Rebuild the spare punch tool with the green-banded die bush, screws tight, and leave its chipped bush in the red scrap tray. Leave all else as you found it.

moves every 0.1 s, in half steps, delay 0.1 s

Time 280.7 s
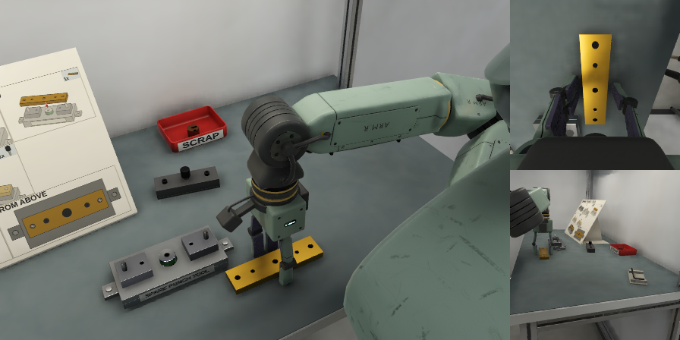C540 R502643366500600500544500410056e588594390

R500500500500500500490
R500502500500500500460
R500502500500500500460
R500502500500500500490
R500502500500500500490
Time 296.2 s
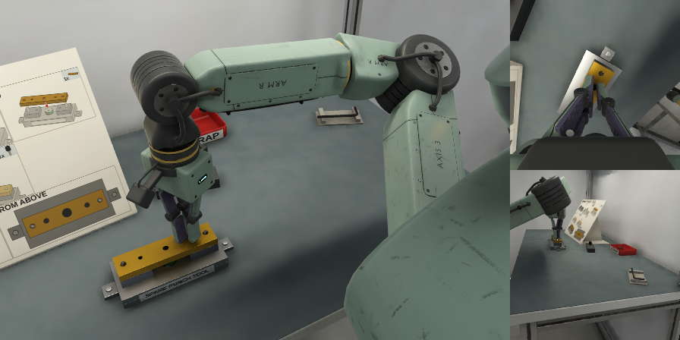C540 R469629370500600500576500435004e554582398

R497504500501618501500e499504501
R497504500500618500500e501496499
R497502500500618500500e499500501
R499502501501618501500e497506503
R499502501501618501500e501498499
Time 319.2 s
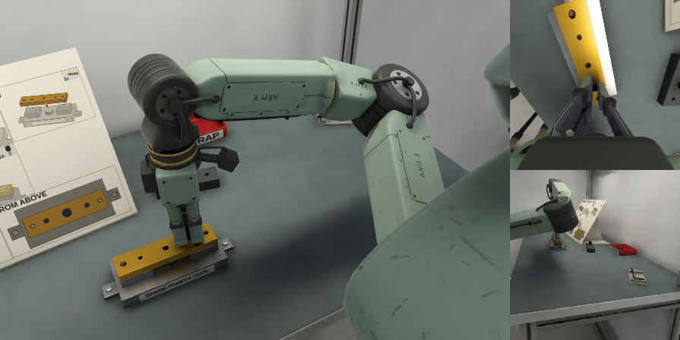C540 R469630370500600500482500598007e548597404

R501500501500560500500e517466489
R501500501500584500500
R501500501500600500500
R500500500501608501500
R500500500501606501500e515466484
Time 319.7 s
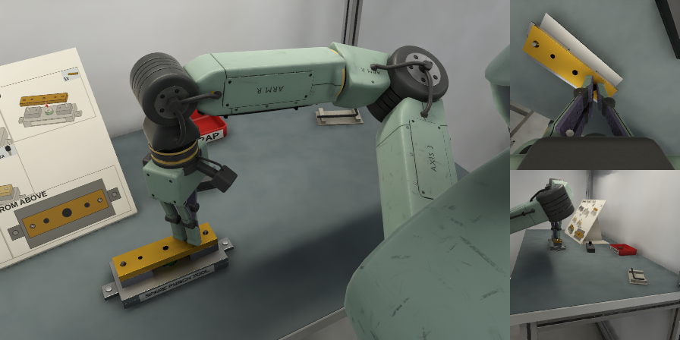C540 R469630371500600500550500586005e552588401

R500500500499606501500e508478489
R500500500499606501500e503496497
R499500499501608501500e501496499
R499500499501606501500e499496499
R499500499501608501500e497506503
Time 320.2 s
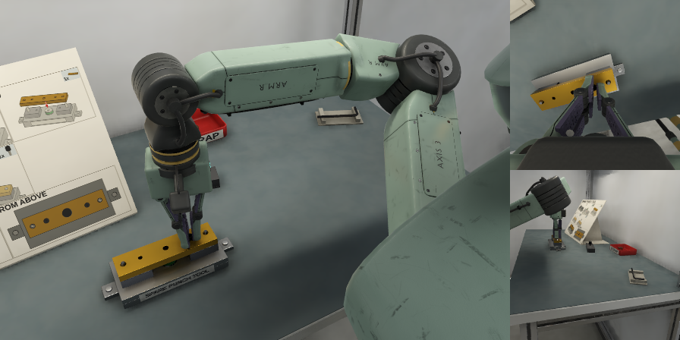C540 R469630370500600500600500495004e554582398

R499500499501610501500e499502501
R497500500500608500500e499498499
R497500500500606500500e497506503
R497500500501592501500e500500500
R499500501501574501500e500494497
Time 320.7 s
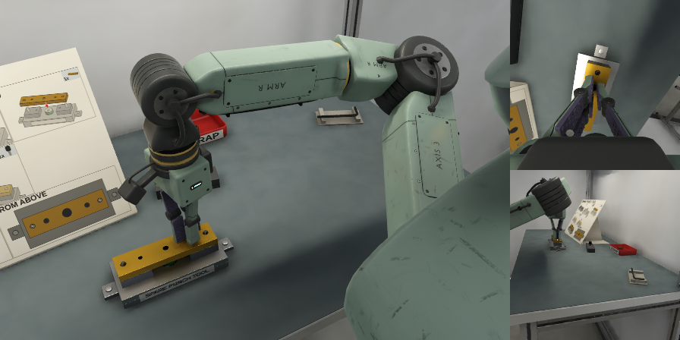C540 R469630370500600500557499418004e554583398

R499500501501542501500
R499500501500514500500
hold
hold
R499500501501500501510
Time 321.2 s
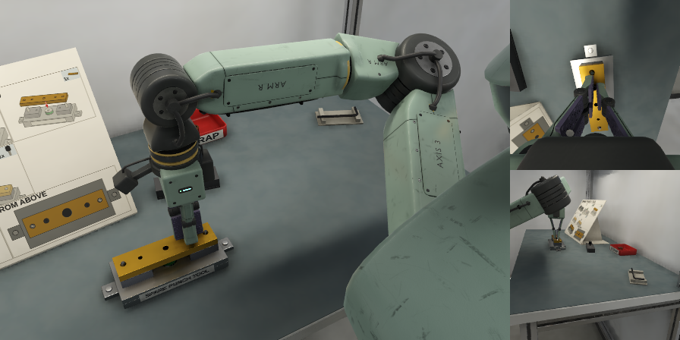C540 R469630370500600500534499406004e554582398

hold
R500502500
hold
R500498500500482500500
R499494501499452499500
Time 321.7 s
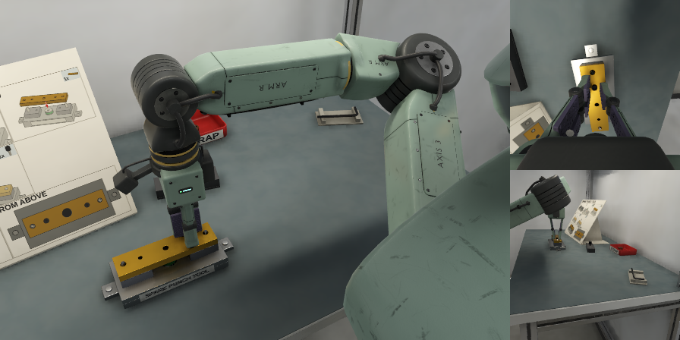C540 R469630370500600500535500406016e554582398

R499494501499426499500
R501496501500406500500
R501498501500396500500e487532513
R500500500500392500500e493506501
R500500500501394499500e500498500
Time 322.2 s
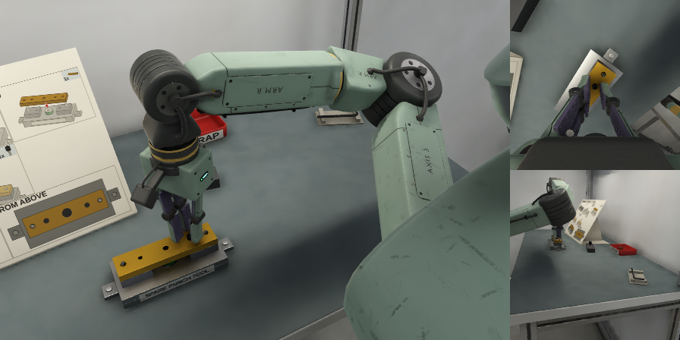C540 R469629370500600500595500469016e551591402

R500500500500390500500e501496499
R499500501500392500500e499504501
R499500501500394500500e500500500
R500500500499392499500e500500500
R500500500500392497500e496502501
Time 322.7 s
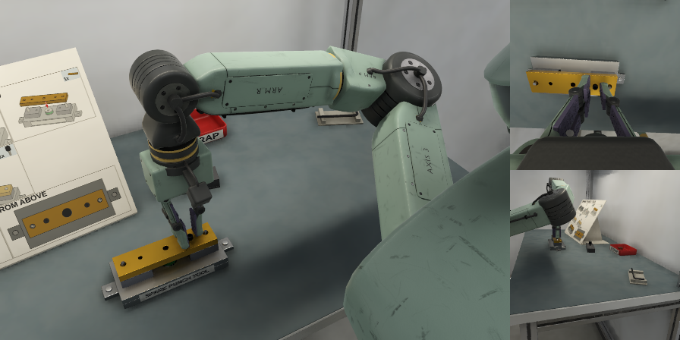C540 R469629370500600500582500557016e551591402

R500502500500390500500e500500500
R500502500500390500500e497508503
R500502500500400500500
R499506499500416500500e486534511
R499506499500440500500e494510503
